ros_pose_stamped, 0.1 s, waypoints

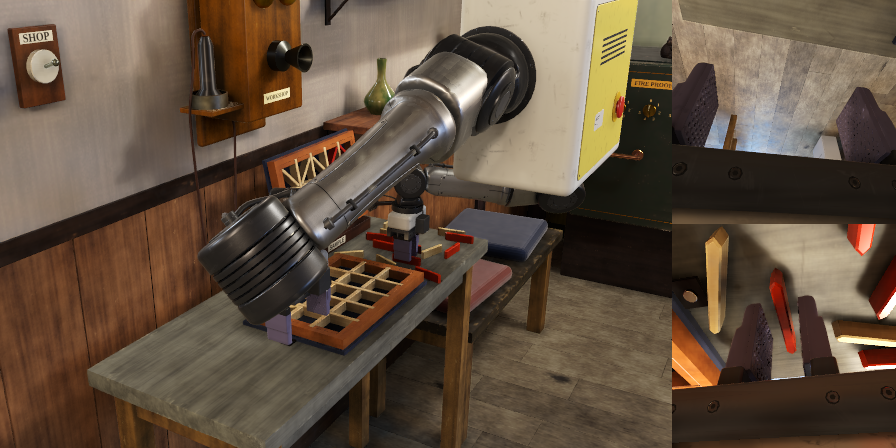R 357 -262 27, 1 0 -100, 4 -100 0, 24. L 260 300 139, 0 -1 -100, 1 -100 1, 94. Camera -315 1119 668, 49 -80 -35, -85 -53 -1
right_pose: {position: {x: 0.3573, y: -0.2620, z: 0.0274}, orientation: {x: 1.000, y: 0.018, z: 0.003, w: 0.002}}
right_gripper: {position: 0.0235}
left_pose: {position: {x: 0.2604, y: 0.2996, z: 0.1389}, orientation: {x: 1.000, y: 0.003, z: -0.002, w: 0.005}}
left_gripper: {position: 0.0939}

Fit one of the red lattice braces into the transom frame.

right_pose: {position: {x: 0.3573, y: -0.2620, z: 0.0214}, orientation: {x: 1.000, y: 0.018, z: 0.003, w: -0.001}}
left_pose: {position: {x: 0.2599, y: 0.2992, z: 0.1387}, orientation: {x: 1.000, y: 0.002, z: 0.004, w: 0.003}}
